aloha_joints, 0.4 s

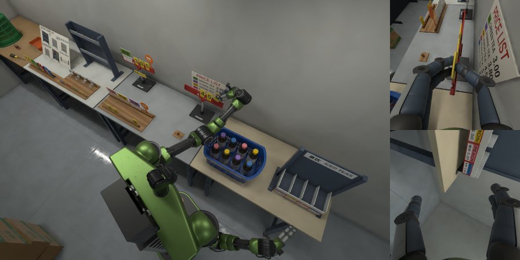R joints 50 7 134 6 -109 -48, 465 -538 108, 90 -20 -39, 43 29 85, 126, tips 0 -75 146, 12 74 147, -12 74 147. L joints -3 71 54 -55 -95 163, 730 373 315, -38 71 -60, 91 41 -10, 0, tips 0 6 145, 12 -9 146, -12 -8 146. Torso joints 366. Base. Camera 4 -285 1442, 32 41 -86, 78 -62 -1
[-0.049, 1.234, 0.950, -0.959, -1.664, 2.846, 0.00, 0.000, 0.006, 0.145, 0.012, -0.009, 0.146, -0.012, -0.008, 0.146, 0.870, 0.130, 2.340, 0.100, -1.911, -0.832, 1.00, 0.000, -0.075, 0.146, 0.012, 0.074, 0.147, -0.012, 0.074, 0.147, 0.366, 0.000, 0.000, 0.000]

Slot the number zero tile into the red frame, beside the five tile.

[-0.016, 1.222, 1.012, -0.861, -1.696, 2.853, 0.00, 0.000, -0.007, 0.139, 0.012, 0.002, 0.141, -0.012, 0.004, 0.141, 0.870, 0.130, 2.340, 0.100, -1.911, -0.832, 1.00, 0.000, -0.075, 0.146, 0.012, 0.074, 0.147, -0.012, 0.074, 0.147, 0.366, 0.000, 0.000, 0.000]
